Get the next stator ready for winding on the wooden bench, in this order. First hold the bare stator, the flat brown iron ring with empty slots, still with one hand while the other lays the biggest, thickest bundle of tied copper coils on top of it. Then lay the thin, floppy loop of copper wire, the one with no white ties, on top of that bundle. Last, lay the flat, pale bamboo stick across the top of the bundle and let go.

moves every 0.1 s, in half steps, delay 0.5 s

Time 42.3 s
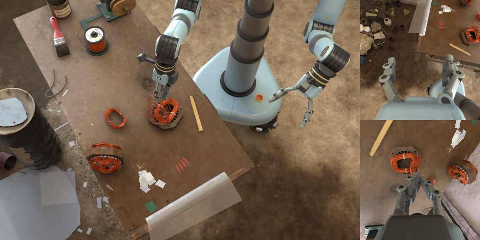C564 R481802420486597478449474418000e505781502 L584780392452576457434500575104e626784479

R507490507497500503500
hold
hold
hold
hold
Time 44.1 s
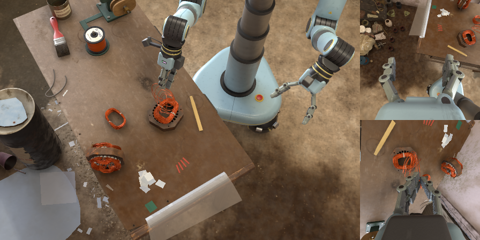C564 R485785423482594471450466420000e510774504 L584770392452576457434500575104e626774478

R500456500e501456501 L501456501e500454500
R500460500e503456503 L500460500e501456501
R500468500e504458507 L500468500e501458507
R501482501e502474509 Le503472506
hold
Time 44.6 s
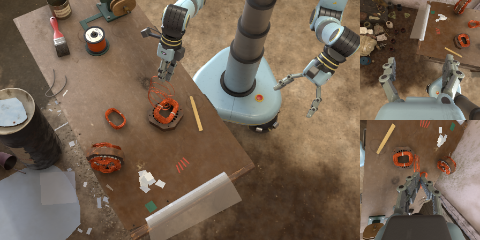C564 R484774423482594471450466420000e509763505 L584759392452576457434500575104e626763478

hold
L500496500
hold
hold
hold
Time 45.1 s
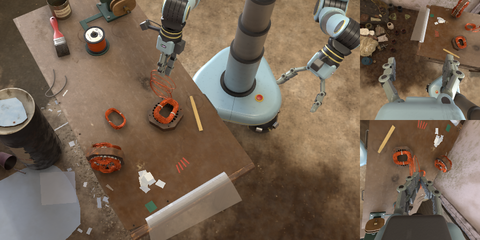C564 R485768423482594471450466420000e510755506 L584753392452577457434500575104e626755479

hold
hold
hold
hold
hold
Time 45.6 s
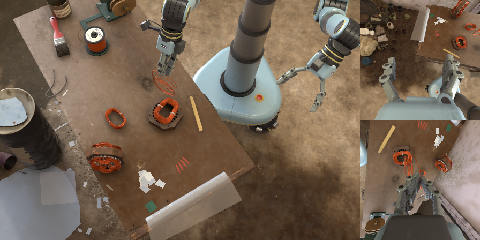C564 R485768423482594471450466420000e510755505 L584752392452576457434500575103e626755479

hold
hold
hold
hold
hold
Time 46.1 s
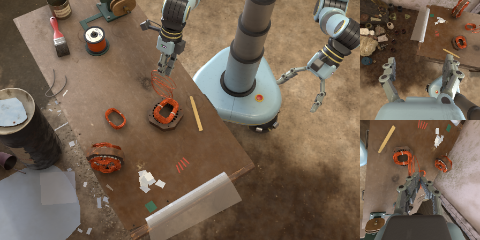C564 R485768423482594471450466420000e510755505 L584752392452576457434500575104e626755479

hold
hold
hold
hold
hold
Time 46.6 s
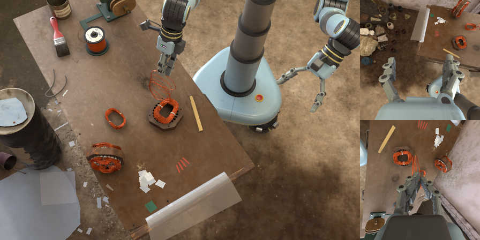C564 R485768423482594471450466420000e510755505 L584752392452576457434500575104e626755479

hold
hold
hold
hold
hold
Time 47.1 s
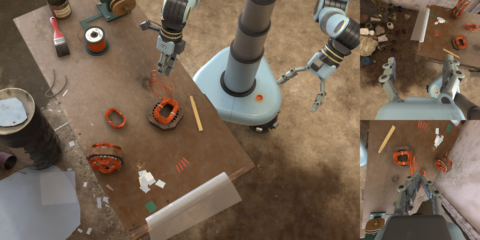C564 R485768423482594471450466420000e510755505 L584752392452576457434500575104e626755479

R499508499
R497520494
R498536489
R496546484499500501500
R496552484
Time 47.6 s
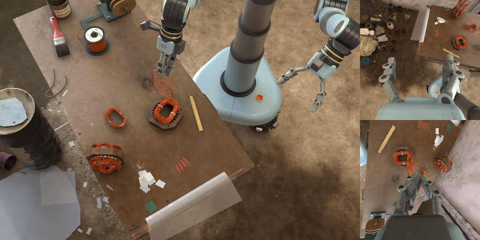C564 R485768423482594471450466420000e510755505 L584752392452576457434500575104e626755479

R498554486
R498550489
R498548491500502500500
R499546496
R501544499
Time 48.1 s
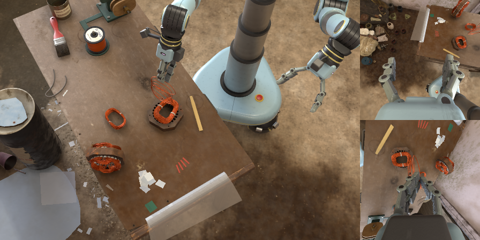C564 R484777420482594471451466420000e511755507 L584752392452576457434500575104e626755479

R504540504
R507534510
R511532515
R513530520
R513530520
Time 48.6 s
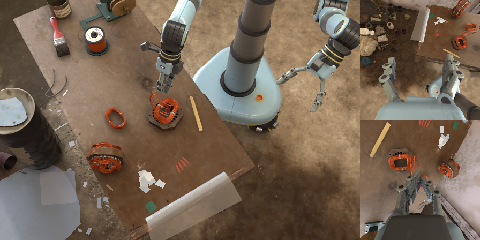C564 R483790418482594472450466420000e512756509 L584752392452576457434500575104e626755479

R513530520
R513530520
R512530522
R509530519
R509532516501500499500
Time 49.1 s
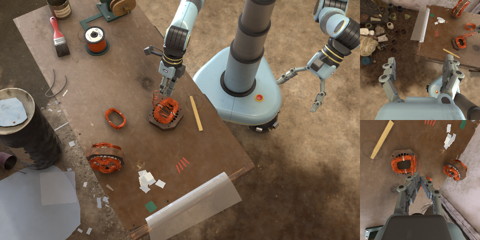C564 R486798422482594471450466420000e514758514 L584752392452576457434500575104e626755479

R508530515
R508524512501500499500
R504512507
hold
hold
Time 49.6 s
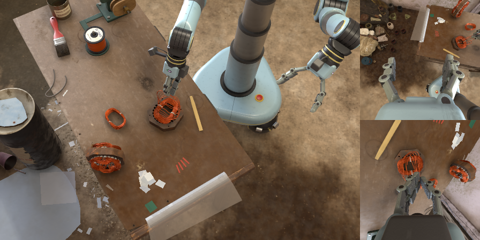C564 R489806426482594471450466420000e517760519 L584752392452576457434500575104e626755479

R500500500
hold
hold
R494500497
R489504491499500501500
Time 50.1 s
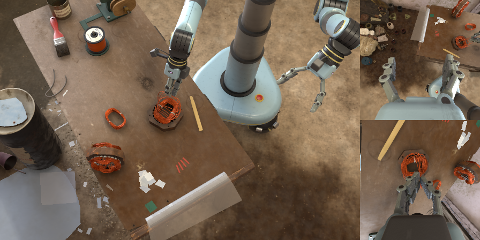C564 R490810428482594472450467420000e518760521 L584752392452576457434500575104e626755479

R482510484497500503500
R478516482497500503500
R484520488
R493524501501500499500
R506526516503500497500
R513524523504500496500
R516526526504500496500
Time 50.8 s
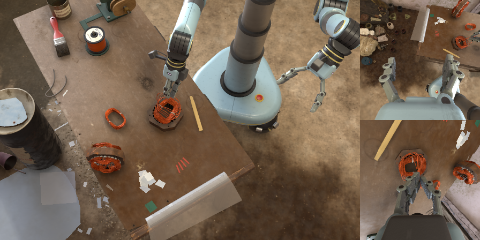C564 R487811426481594471450466420000e515760519 L584752392452576457434500575104e626755479

R514528525507500496500
R513534523509500495500
R512536519509500495500
R511538515509500495500
R507538510507500496500
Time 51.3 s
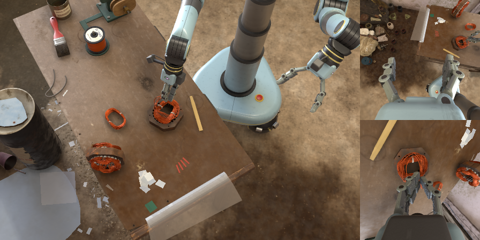C564 R487817428483595473450468420000e515760520 L584752392452576457434500575104e626755479

R504534507506500495500
R503528506504500496500
R501516501
hold
hold
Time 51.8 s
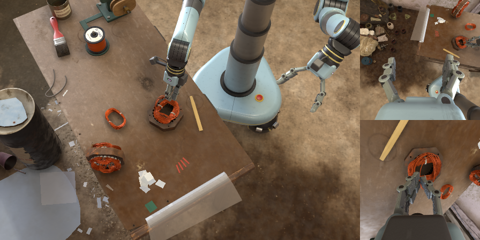C564 R490826432487597480449476418000e515760520 L584752392452576457434500575104e626755479

hold
hold
R499498501500500500523
hold
hold
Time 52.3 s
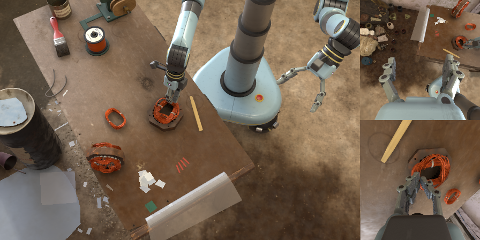C564 R491831433489598482448479417000e515760519 L584752392452576457434500575104e626755479

hold
hold
hold
R501498499500500500516
R499496496
R496492493
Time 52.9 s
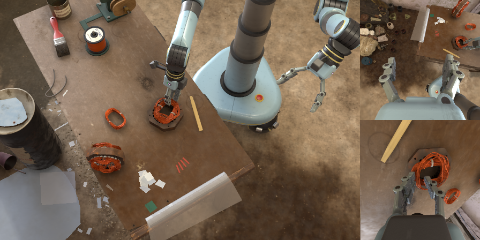C564 R490831433489598482448479417024e515760519 L584752392452576457434500575104e626755479

R495486491
R495478491
R495468494
R497464497
R499468499
R499478499
R499488499
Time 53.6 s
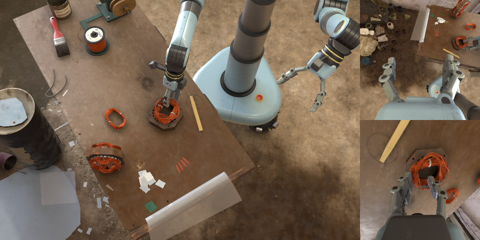C564 R490829432489598482448479417040e514759518 L584752392452576457434500575104e626755479

hold
hold
R504496502499502499500
R508492500497508497500
R523492501493518490500
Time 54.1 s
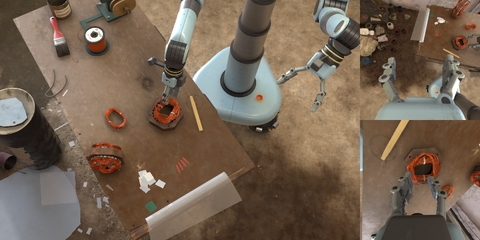C564 R489822431489598482448479417040e514759518 L584752392452576457434500575104e626755479

R535494500489528485490
R550504501488538481500
R557512497490546477500
R561524499494548476500
R560530497497548473500
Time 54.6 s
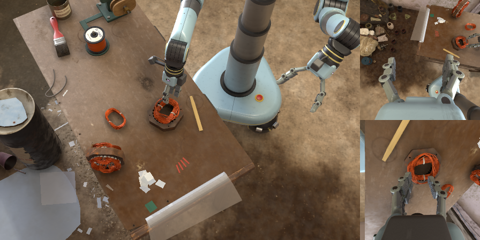C564 R491821431490598481443479421040e514760519 L584752392452576457434500575104e626755479

R557538500504546472500
R551540500508542471500
R541536498508534473500
R530526497507524480500
R516514499503512489500
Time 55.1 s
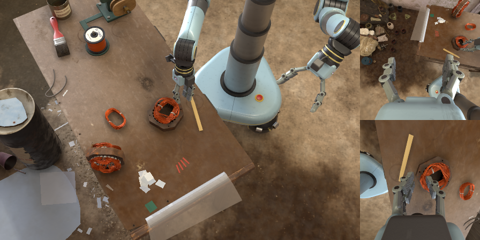C564 R505825430500597475414487450030e521761521 L584752392452576457434500575104e626755479

R506504500502504496500
hold
hold
hold
R501506499504500502504
